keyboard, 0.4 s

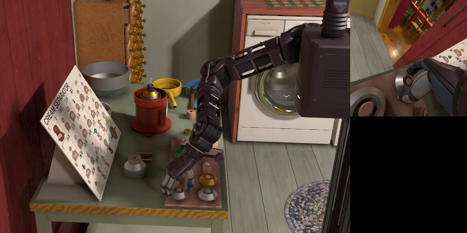R 25 874 1225, -1 100 -1, -89 -1 -46, 53, tips 12 7 105, 20 72 105, 5 72 105, -9 33 53, -18 33 48. Base. Camera 892, 1 45 89, 100 -2 0

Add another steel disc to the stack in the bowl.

> a6 r35 w22 x15 ring 0 0 -2 little 0 0 -2
